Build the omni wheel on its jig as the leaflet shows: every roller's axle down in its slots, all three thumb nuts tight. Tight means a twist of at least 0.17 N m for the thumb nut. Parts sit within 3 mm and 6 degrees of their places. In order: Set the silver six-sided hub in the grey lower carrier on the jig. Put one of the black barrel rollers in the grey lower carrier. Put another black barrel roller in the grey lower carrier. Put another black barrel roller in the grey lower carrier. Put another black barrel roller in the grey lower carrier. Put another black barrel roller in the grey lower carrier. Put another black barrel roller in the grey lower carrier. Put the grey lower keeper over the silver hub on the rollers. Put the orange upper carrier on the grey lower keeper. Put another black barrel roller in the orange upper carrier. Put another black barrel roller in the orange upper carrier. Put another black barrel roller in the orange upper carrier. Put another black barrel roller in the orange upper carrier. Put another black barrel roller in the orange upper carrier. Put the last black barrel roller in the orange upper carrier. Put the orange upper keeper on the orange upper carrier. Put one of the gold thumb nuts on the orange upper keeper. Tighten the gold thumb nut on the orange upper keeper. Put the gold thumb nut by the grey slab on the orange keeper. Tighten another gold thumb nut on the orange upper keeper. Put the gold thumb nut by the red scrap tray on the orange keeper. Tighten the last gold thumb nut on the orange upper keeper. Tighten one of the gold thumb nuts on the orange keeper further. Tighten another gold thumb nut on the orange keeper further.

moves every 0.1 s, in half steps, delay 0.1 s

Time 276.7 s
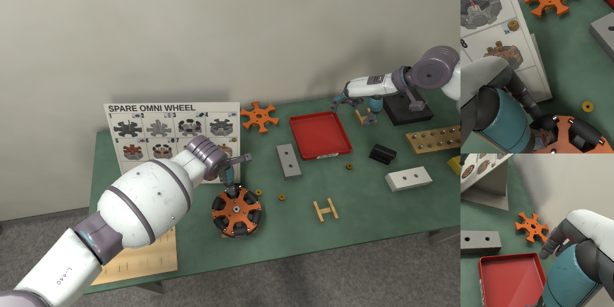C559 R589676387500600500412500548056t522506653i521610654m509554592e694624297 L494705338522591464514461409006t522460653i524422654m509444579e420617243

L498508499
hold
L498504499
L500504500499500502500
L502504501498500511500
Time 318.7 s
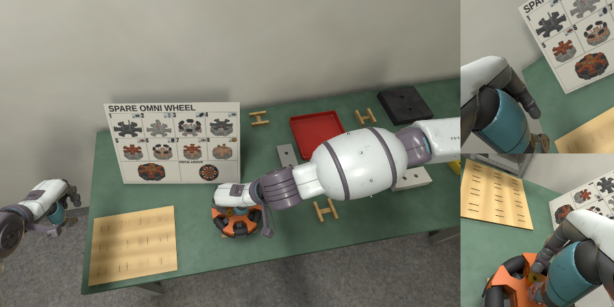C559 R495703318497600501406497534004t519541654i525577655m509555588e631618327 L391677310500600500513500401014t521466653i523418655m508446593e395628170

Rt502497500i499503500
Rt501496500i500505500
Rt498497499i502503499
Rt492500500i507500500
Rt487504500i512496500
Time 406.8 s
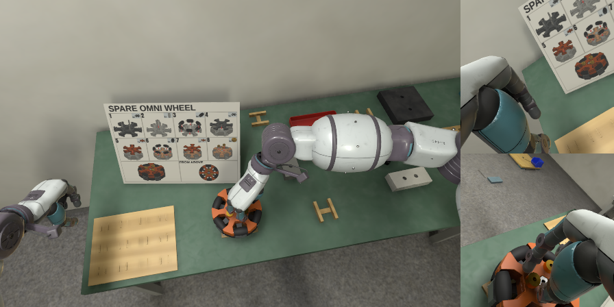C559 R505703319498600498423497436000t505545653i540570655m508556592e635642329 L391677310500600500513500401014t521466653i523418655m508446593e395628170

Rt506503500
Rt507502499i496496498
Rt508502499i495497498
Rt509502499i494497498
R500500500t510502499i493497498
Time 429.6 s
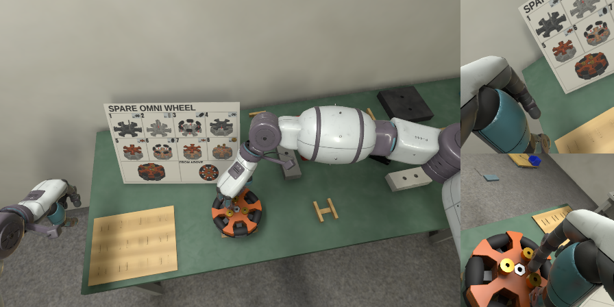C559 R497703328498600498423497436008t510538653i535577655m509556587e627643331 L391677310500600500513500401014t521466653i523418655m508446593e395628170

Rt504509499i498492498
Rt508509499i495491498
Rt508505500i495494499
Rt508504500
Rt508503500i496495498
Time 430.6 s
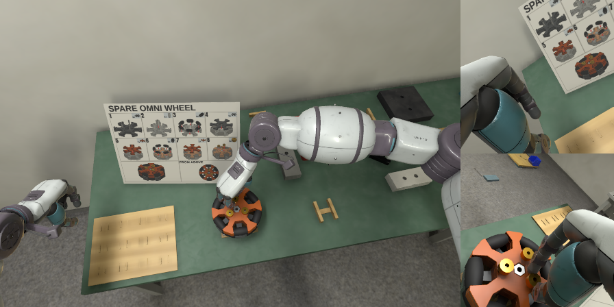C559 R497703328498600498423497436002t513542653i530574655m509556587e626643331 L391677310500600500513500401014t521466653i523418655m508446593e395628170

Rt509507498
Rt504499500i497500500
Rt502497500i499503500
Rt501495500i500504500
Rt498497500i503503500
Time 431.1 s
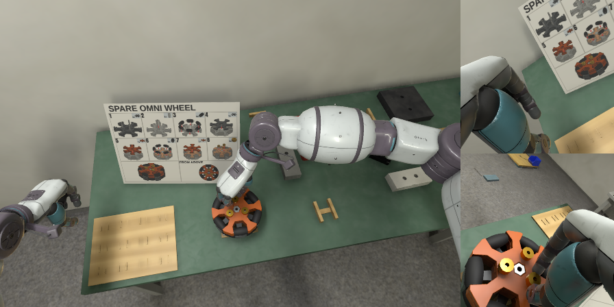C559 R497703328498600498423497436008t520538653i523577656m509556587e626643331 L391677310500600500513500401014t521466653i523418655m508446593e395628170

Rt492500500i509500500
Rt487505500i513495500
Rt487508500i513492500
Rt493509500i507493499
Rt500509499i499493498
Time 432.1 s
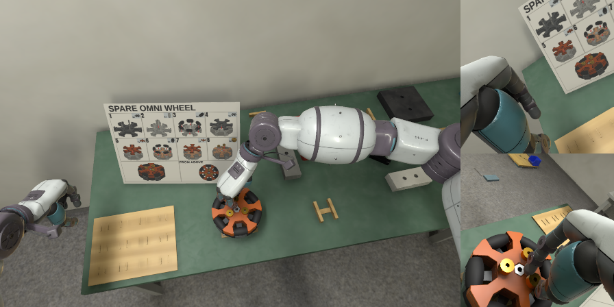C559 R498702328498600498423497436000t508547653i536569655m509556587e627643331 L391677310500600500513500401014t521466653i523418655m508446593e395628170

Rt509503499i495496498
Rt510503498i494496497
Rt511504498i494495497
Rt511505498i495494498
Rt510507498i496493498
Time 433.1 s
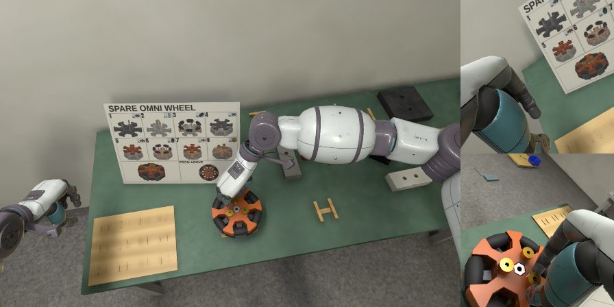C559 R497703328498600498423497436009t520537653i524578655m509556587e626643331 L391677310500600500513500401014t521466653i523418655m508446593e395628170

Rt488503500i511497500
Rt486507500i513493500
Rt490509500i509492500
Rt498508499i503492499
Rt505509499i497492498
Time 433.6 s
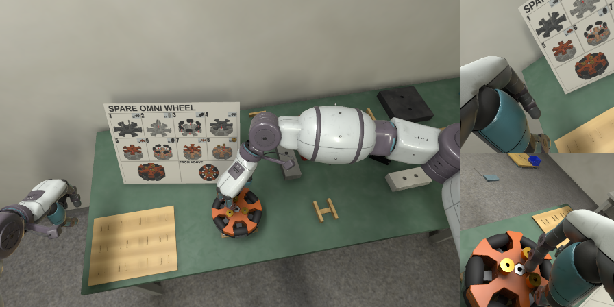C559 R498703328498600498423497436003t505541653i539573656m509556587e627643331 L391677310500600500513500401014t521466653i523418655m508446593e395628170

Rt508509499i495491498
Rt507504500i495494498
Rt507504500
Rt508503500i496495498
Rt509503499i495496498
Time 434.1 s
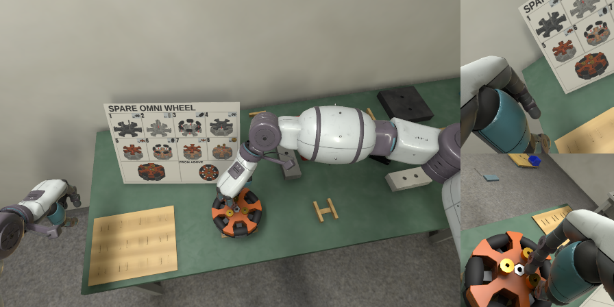C559 R497702328498600498423497436000t508546653i536570655m509556587e626643331 L391677310500600500513500401014t521466653i523418655m508446593e395628170

Rt510503499i494496498
Rt511504498i494495497
Rt512505498i495494497
Rt511506498i496493497
Rt509507498i497492498
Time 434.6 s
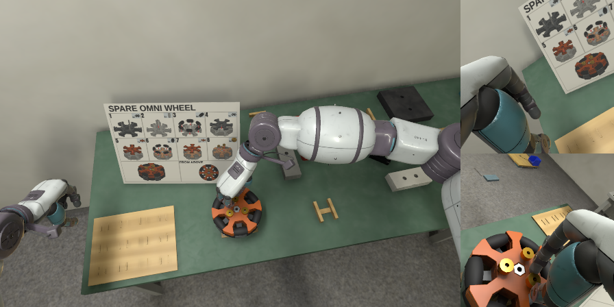C559 R497703328498600498423497436004t515541653i528575655m509556587e626643331 L391677310500600500513500401014t521466653i523418655m508446593e395628170

Rt504498500i497500500
Rt502496500i499503500
Rt501495500i500504500
Rt496498500i504503500
Rt490501500i510499500
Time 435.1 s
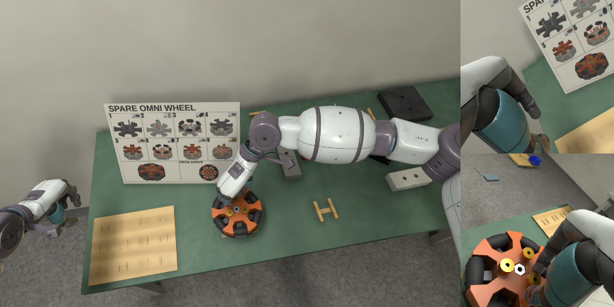C559 R498703328498600498423497436010t521536653i524578655m509556587e627643331 L391677310500600500513500401014t521466653i523418655m508446593e395628170

Rt486506500i513494500
Rt488508500i512492500
Rt494508499i505493499
Rt502509499i499492498
Rt507509499i495491498
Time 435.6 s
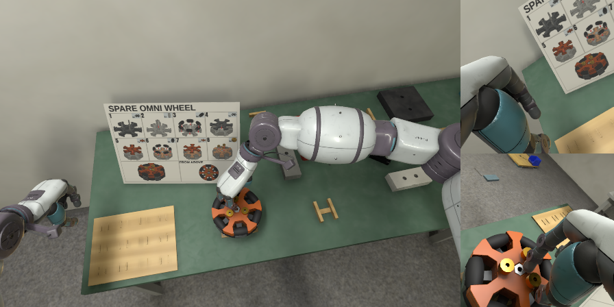C559 R498703328498600498423497436000t505544653i539571655m509556587e627643331 L391677310500600500513500401014t521466653i523418655m508446593e395628170

Rt508505500i495494499
hold
Rt507503500i496496498
Rt508503499i496496498
Rt509503499i495496498
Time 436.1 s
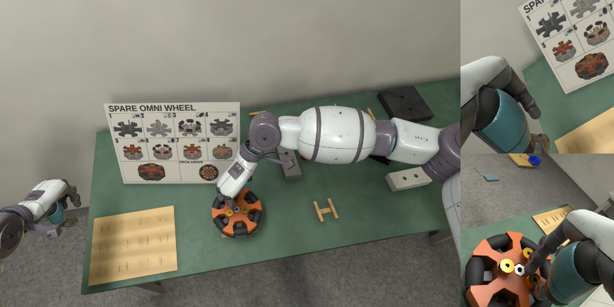C559 R497702328498600498423497436000t509546653i535570655m509556587e627643331 L391677310500600500513500401014t521466653i523418655m508446593e395628170

Rt510504499i494496498
Rt511504498i494495497
Rt511506498i495494497
Ri496493498
Rt505500500i497500500
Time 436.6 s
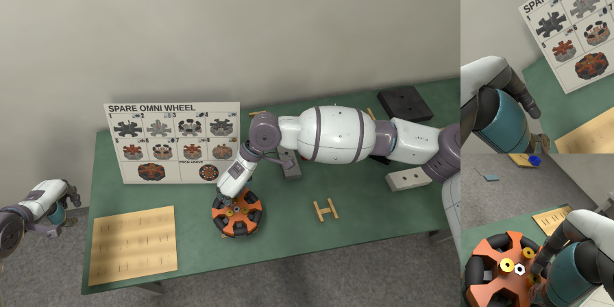C559 R497703328498600498423497436005t517540653i527575655m509556587e626643331 L391677310500600500513500401014t521466653i523418655m508446593e395628170

R501500498t503497500i499503500
Rt502496500i500504500
Rt499497500i502503500
Rt493500500i508501500
Rt487504500i512496500
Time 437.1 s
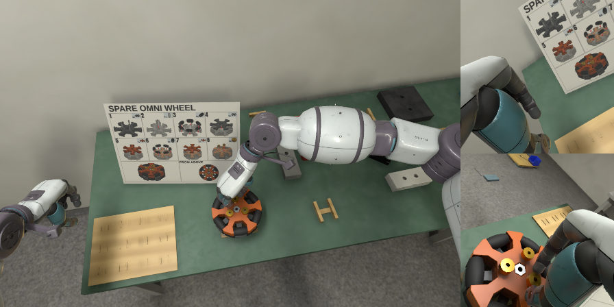C559 R498703328498600498423497436011t521536653i524579655m509556587e627643331 L391677310500600500513500401014t521466653i523418655m508446593e395628170

Rt486508500i513493500
Rt492509499i508492499
Rt499508499i501492499
Rt505508499i496492498
Rt507508499i494492498
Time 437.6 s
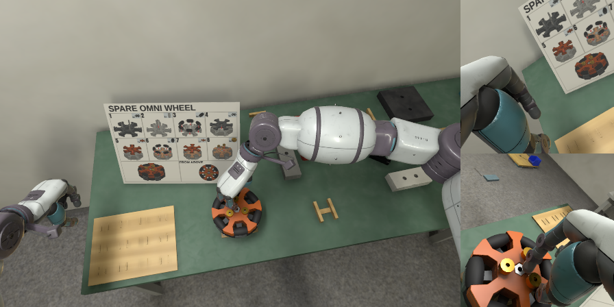C559 R498703328498600498423497436000t506545653i539571655m509556587e627643331 L391677310500600500513500401014t521466653i523418655m508446593e395628170

Rt508505500i496494499
Rt507504500i496495499
Rt508503500i496495498
Rt509503499i495496497
Rt511503498i495496497
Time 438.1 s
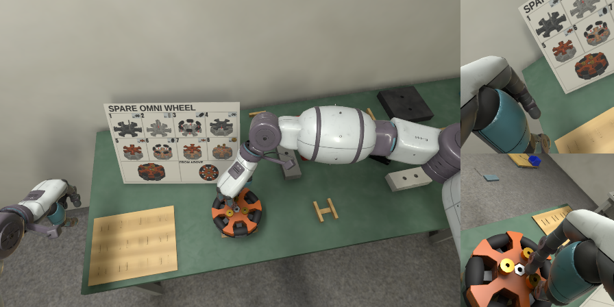C559 R498702328498600498423497436000t509545653i535571656m509556587e627643331 L391677310500600500513500401014t521466653i523418655m508446593e395628170

Rt511504498i494495497
Rt511505499i494494498
Rt510506499i495493498
Rt509507498
Rt504498500i499501500
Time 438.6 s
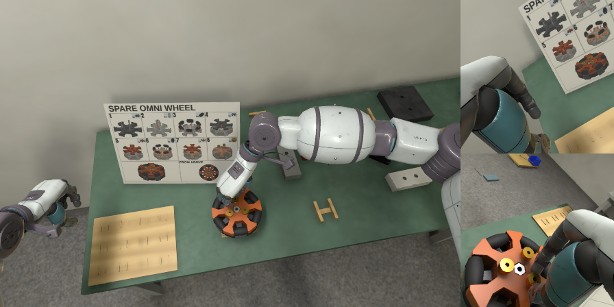C559 R497703328498600498423497436005t518540653i525576655m509556587e626643331 L391677310500600500513500401014t521466653i523418655m508446593e395628170

Rt502495500i500504500
hold
Rt495498500i505502500
Rt489502500i511498500
Rt485507500i513494500
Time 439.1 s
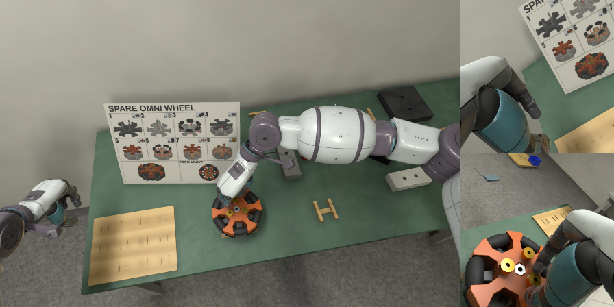C559 R498703328498600498423497436012t518536653i527580656m509556587e627643331 L391677310500600500513500401014t521466653i523418655m508446593e395628170

Rt488508499i510492499
Rt496508499i504492499
Rt504508500i498492499
Rt508509499i495491498
Rt508505500i496494499
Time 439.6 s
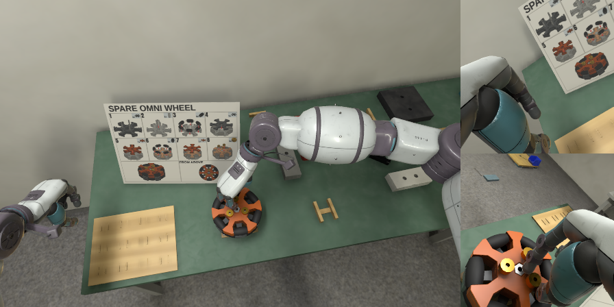C559 R498703328498600498423497436000t507546653i539569655m509556587e627643331 L391677310500600500513500401014t521466653i523418655m508446593e395628170

Ri496495499
Rt507503500i496496498
Rt508503499i495496497
Rt509503498i494496497
Rt510504498i494496498
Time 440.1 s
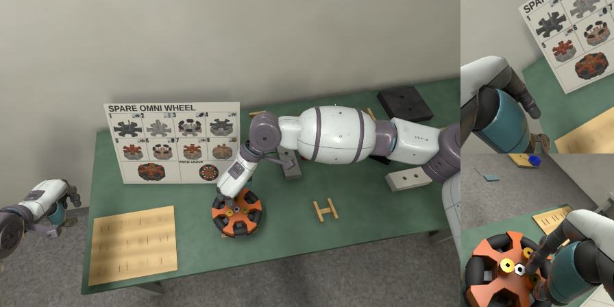C559 R498703328498600498423497436000t510545653i534571655m509556587e627643331 L391677310500600500513500401014t521466653i523418655m508446593e395628170

Rt510505498i494495498
Rt510506498i495494498
Rt509507498
Rt505500500i498501500
Rt503497500i499503500
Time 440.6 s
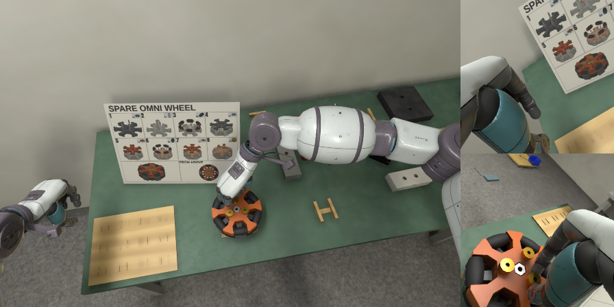C559 R497703328498600498423497436006t519539653i525575655m509556587e627643331 L391677310500600500513500401014t521466653i523418655m508446593e395628170

Rt502496500i500505500
Rt498497500i503503500
Rt491501500i508500500
Rt486505500i512495500
Rt486509500i512492500
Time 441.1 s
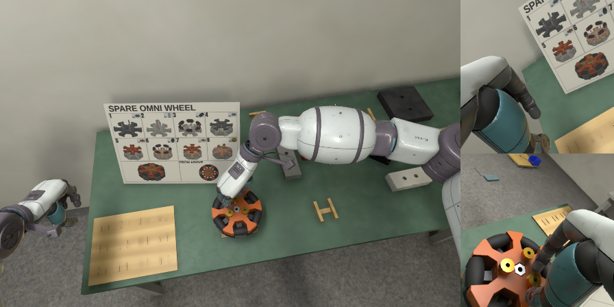C559 R498703328498600498423497436011t515536653i530579656m509556587e627643331 L391677310500600500513500401014t521466653i523418655m508446593e395628170

Rt493508499i507492499
Rt501508499i500492498
Rt507509499i496492498
Rt508508499i495492498
Rt507504500i496495499
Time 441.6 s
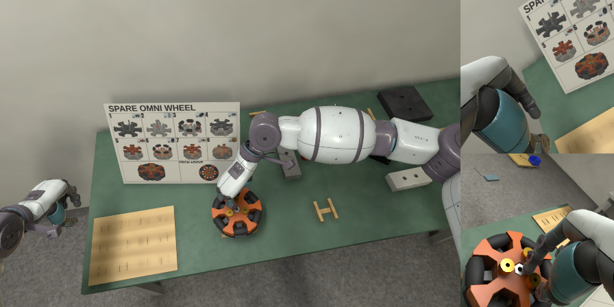C559 R498703328498600498423497436000t507546653i538569655m509556587e627643331 L391677310500600500513500401014t521466653i523418655m508446593e395628170

Rt507504500i496495499
Rt508503499i495496498
R500502500t510503499i495496498
Rt511503498i494496497
Rt511505498i494495497
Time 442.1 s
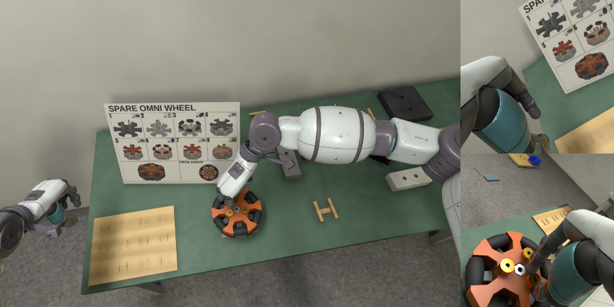C559 R497703328498600498423497436000t510544653i533572656m509556587e627643331 L391677310500600500513500401014t521466653i523418655m508446593e395628170

Rt511506498i494494497
Rt510507498i496493498
hold
Rt503498500i499502500
Rt502495500i500504500
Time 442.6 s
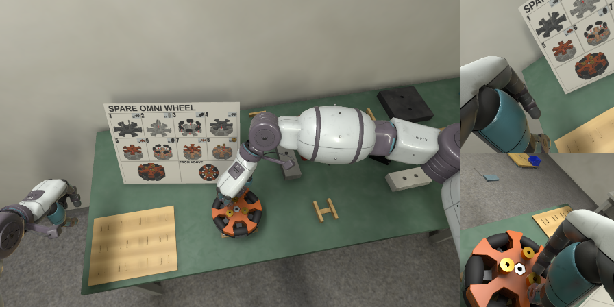C559 R497703328498600498423497436006t520540653i524576655m509556587e627643331 L391677310500600500513500401014t521466653i523418655m508446593e395628170

Rt500496500i501504500
Rt494498500i506501500
Rt488503500i511497500
Rt486507500i513493500
Rt490509500i509492500
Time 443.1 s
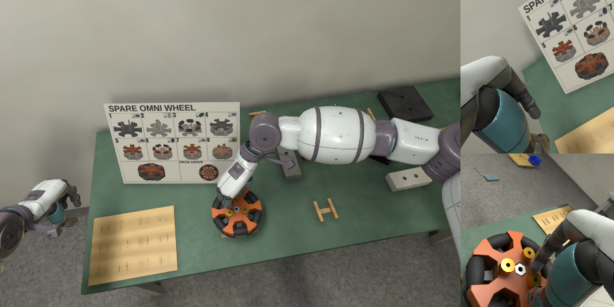C559 R498703328498600498423497436011t514536653i531579655m509556587e627643331 L391677310500600500513500401014t521466653i523418655m508446593e395628170

Rt498508500i503492499
Rt504509499i497492498
Rt508509499i495492498
Rt508504500i496495499
Ri496495499
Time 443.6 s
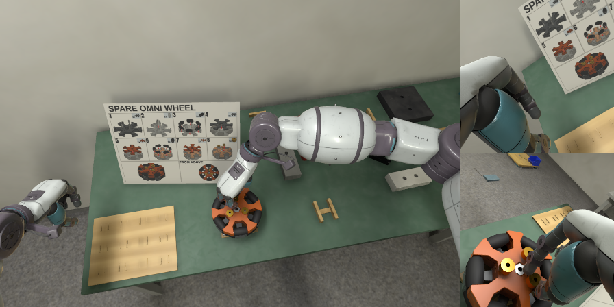C559 R498703328498600498423497436000t508547653i537569655m509556587e627643331 L391677310500600500513500401014t521466653i523418655m508446593e395628170

Rt508503499i496496498
Rt508503499i495496498
Rt509504498i494496497
Rt510504498i494495497
Rt510505498i495495497
